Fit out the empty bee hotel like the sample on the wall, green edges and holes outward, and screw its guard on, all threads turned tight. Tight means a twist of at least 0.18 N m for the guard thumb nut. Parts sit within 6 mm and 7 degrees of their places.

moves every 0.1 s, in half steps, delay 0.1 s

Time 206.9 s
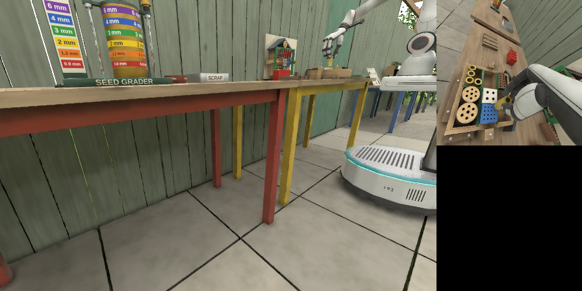C520 R718461627499600501402500478017t522547676i534586678m509587678r486560580l469559572e801368555

R456500400497466500500
R456500403496466502500
R458500407496468502500
R465500421497472500500
R476500441497480500500
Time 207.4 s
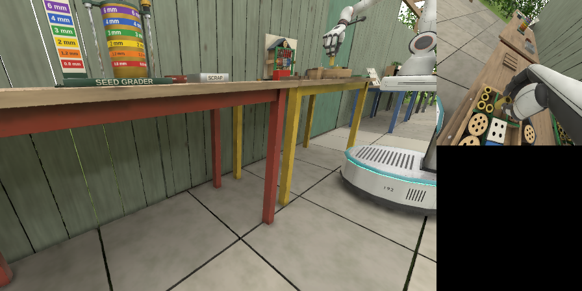C520 R705461600499600500415500448017t522547676i534586678m509587678r486560580l469559572e801368552

R485500465496488502500
hold
hold
hold
hold
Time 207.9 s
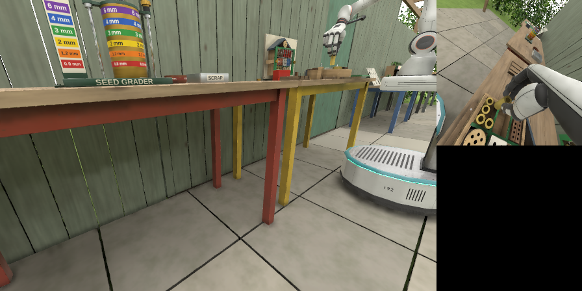C520 R701461592499600499420499440017t522547676i534586678m509587678r486560580l469559572e800368553

hold
hold
R503500502
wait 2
R504506501502498501500
R507514500502498504500
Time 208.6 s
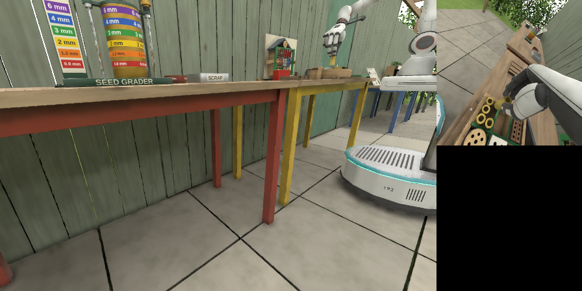C520 R702461592499600499420498440017t522547676i534586678m509587678r486560580l469559572e800368553

R504516501
R503514500
R504518498
R505518496
R504518498
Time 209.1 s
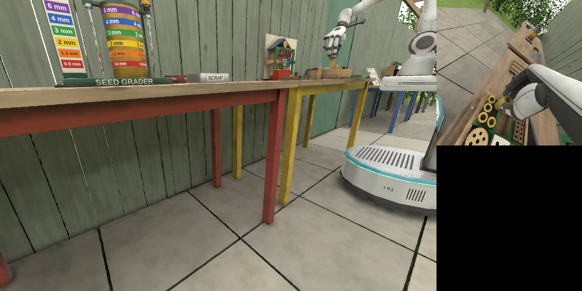C520 R702466592497600500421498439017t522547676i534586678m509587678r486560580l469559572e800368553

R503518500
hold
hold
hold
hold
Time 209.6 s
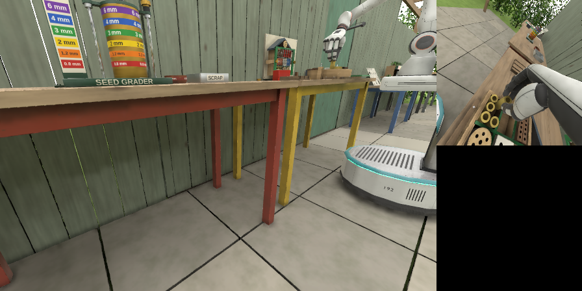C520 R703469592497600500421498439017t522547676i534586678m509587678r486560580l469559572e800368553

R498520499
R495538497
R495548497
R497544498
R498532499
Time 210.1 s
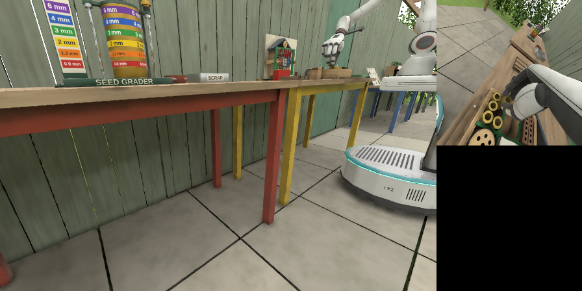C520 R702478592498600500421498439017t522547676i534586678m509587678r486560580l469559572e797368556

R500520500
R501510498
hold
hold
R501500498t502514496i499493498m499493497
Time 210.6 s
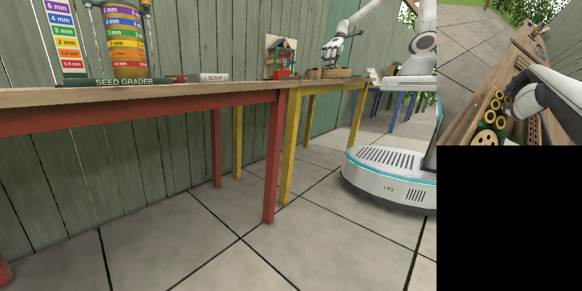C520 R701481592497600500421498439017t522547676i534586678m509587678r486560580l469559572e795369557

R501498498t501500500i500499500m500499500
Rt500499500i500501500m500501500
R502494501t500499500i500502500m501502500
R502474501t500499500i500502500m500503500
R504454505500504500500t500498500i500503500m500503500
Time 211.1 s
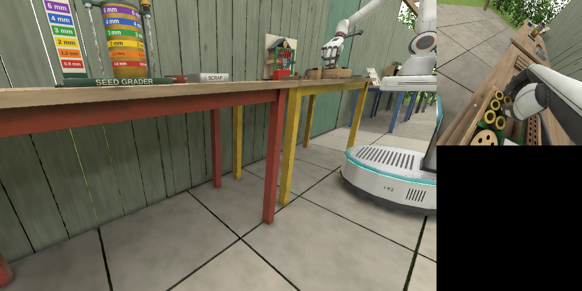C520 R701481592497600500421498439022t522544677i534588678m509589678r486560580l469559572e795369557

R506442526500512500500t500491500i500509500m500508500r500500504l501497503
R510444551500520500500t500491500m500508500r500498505l501497505
R515460579500528500500r500496506l501497508
R518480596500534500500m500502500r500498508
R518494603500538497500l501499504
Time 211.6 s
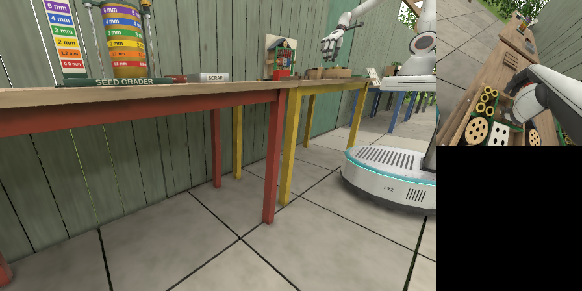C520 R703468604497600500411497454040t522535677i534597678m509598678r486557586l470556579e799368554

R518498603501538498500r500501505l500500502
R519500602503538500500r500500503l500500503
R519500602503538500500r500500503
R518500603503540500500l501500502
R517502600503538500500
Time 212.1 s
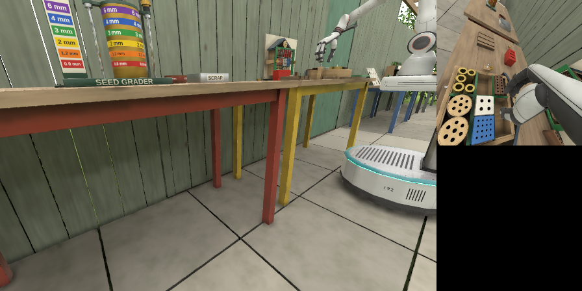C520 R708468632498600500401498488041t522535677i534597678m509598678r486557593l469555584e797369561

R517500600503538500500
R517498600503538500500
R518498603503538500500
R518500603503538500500
R518500603503540500500
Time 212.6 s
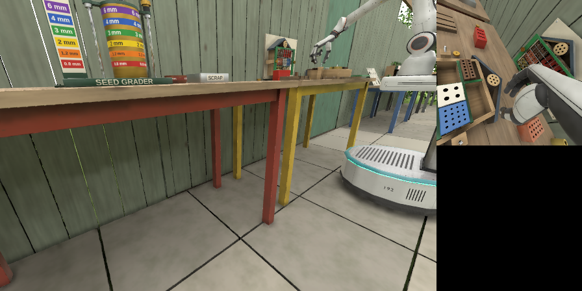C520 R712468659499600499403499523041t522535677i534597678m509598678r486557594l470555584e794371570

R519500602503540500500
R517500600503538500500
R517500600504538501500
R516498602504538501500
R517498600503538500500
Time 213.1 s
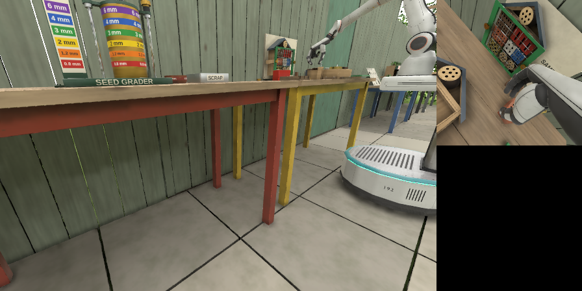C520 R717468687499600499417500556041t522535677i534597678m509598678r486557594l470555584e790376582

R518498603503538500500
R517500600503538500500
R517500598503538500500
R515500596506538499500
R515502596506536499500
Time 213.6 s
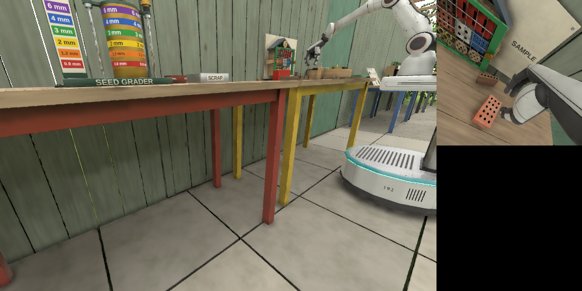C520 R722468715499600498442501582041t522535677i534597678m509598678r486557594l470555584e785384596

R515506594503534500500
R515510594503534500500
R514512588503534500500
R513514578503530500500
R512518570503526500500
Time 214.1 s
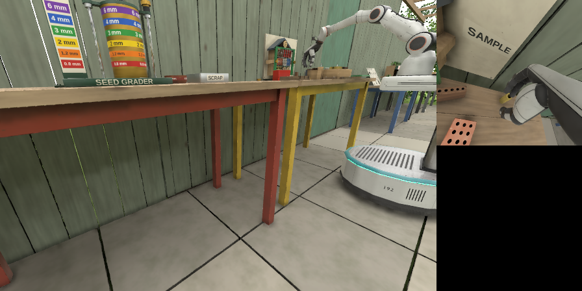C520 R726470739499600498471502596041t522535677i534597678m509598678r486557594l470555584e780401613

R510526559504522498500
R506534543503518500500
R503530527503512500500
R502516511
hold
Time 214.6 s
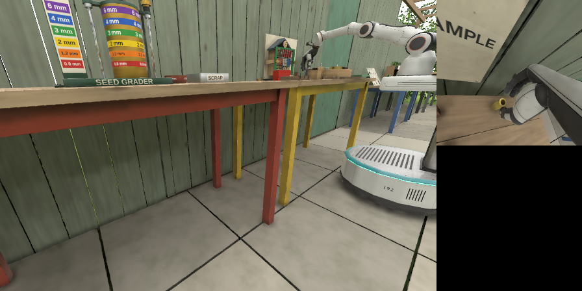C520 R728477752499600498487502599041t522535677i534597678m509598678r486557594l470555584e776421624

hold
hold
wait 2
R500496497
hold
R500498497
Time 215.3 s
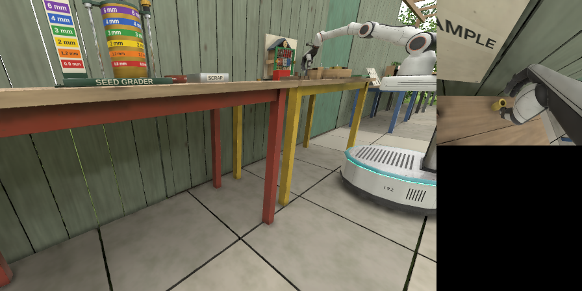C520 R728477752499600499487501599041t522535677i534597678m509598678r486557594l470555584e776421624

hold
hold
R501514498
R501530498
R501536496
R500526497
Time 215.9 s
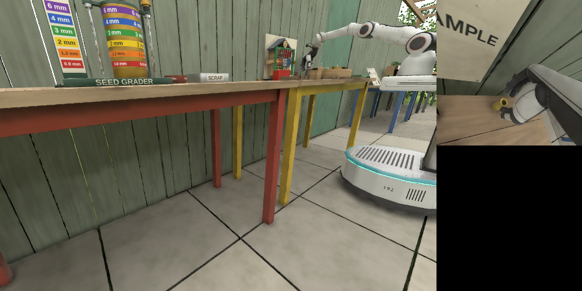C520 R728479752499600499487501599041t522535677i534597678m509598678r486557594l470555584e776421624

R501512498
hold
hold
hold
hold
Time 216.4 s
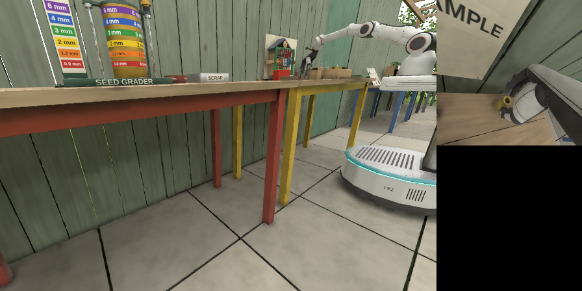C520 R728485752499600499487501599041t522535677i534597678m509598678r486557594l470555584e776420624

hold
Rt500506500i500495500m500495500
hold
Rt500506500i500495500m500495500
Rt499505500i500495500m500495500
Rt499505500i500495500m500495500
Rt500505500i500495500m500495500
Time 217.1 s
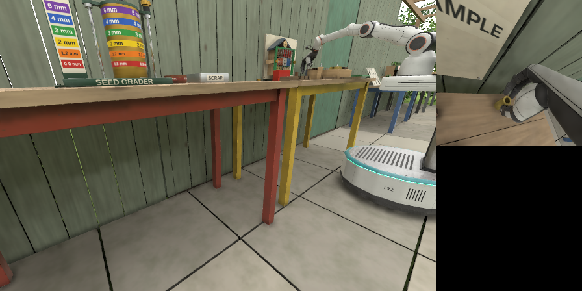C520 R728485752499600499487501599028t522542677i534591678m509592678r486557594l470555584e776420624

Rt500505500i500495500m500494500
Rt500500499i499499500m500494500
Rt501507498i499497499m500497499r500500499
Rt502519494i498492497m499494496r500500496l500501497
Rt503529491i498488496m499490494l501500496
